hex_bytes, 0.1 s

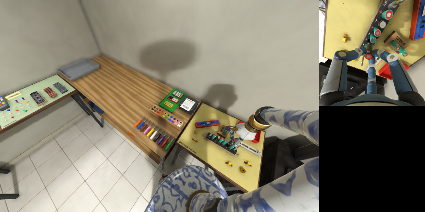R 440 608 244, 1 100 0, 61 -1 80, 11, tips 0 -23 147, 7 5 147, -7 4 147. Base. Camera 1505, 0 77 63, 100 0 0

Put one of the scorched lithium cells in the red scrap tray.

79E88377D7DD862921FFF800800800800800800800800800800800800
